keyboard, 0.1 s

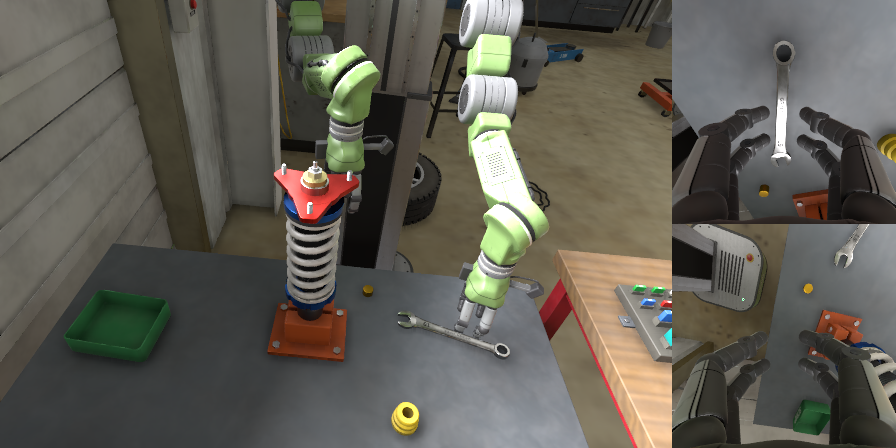R 41 503 657, 0 100 0, 17 0 -99, 34, tips 18 -25 146, 18 25 147, -18 25 147, -18 -25 147. L 306 651 488, 0 100 0, -35 0 -94, 33, tips 18 25 147, 18 -24 147, -18 -24 147, -18 24 147. Base. Camera 726, 4 65 76, 100 -6 0

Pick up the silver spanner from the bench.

R> x1 L> f3
